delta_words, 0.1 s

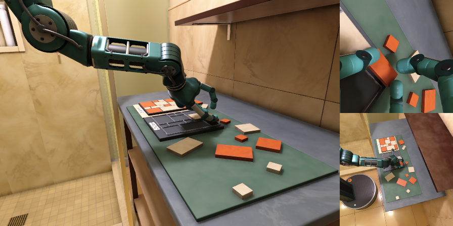R 125 204 637, 75 61 27, 58 -39 -71, 34, tips 0 -33 152, 8 4 145, -30 17 153. Base. Camera 271, -1 31 95, 100 5 0

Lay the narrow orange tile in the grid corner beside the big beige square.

R down 8 tipnear 1 close 15t500520493i500500500m525486489 B500500500
